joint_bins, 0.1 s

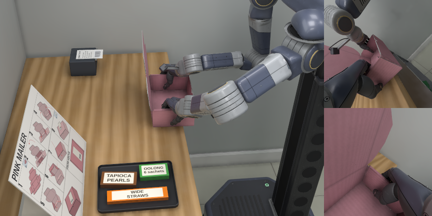R joints 11 -1 -29 99 -48 -89 93, 427 -250 27, 23 -11 -97, 25 -95 17, 3, tips 17 40 122, 21 60 124, 4 55 125, -12 51 119, -27 55 110. L joints 29 77 -132 93 -39 -2 87, 421 -19 27, 33 -19 -93, 5 98 -18, 4, tips 14 -35 122, 20 -54 123, 4 -56 123, -13 -56 121, -27 -59 109. Torso joints 622. Base. Camera 590 1272 1080, -8 -79 -61, -100 9 1

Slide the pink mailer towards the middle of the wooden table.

128 128 128 128 128 128 128 0 128 128 128 128 128 128 128 128 128 128 128 128 128 128 128 143 113 137 126 122 140 118 0 128 128 128 128 128 128 128 128 128 128 128 128 128 128 128 128 128 128 128
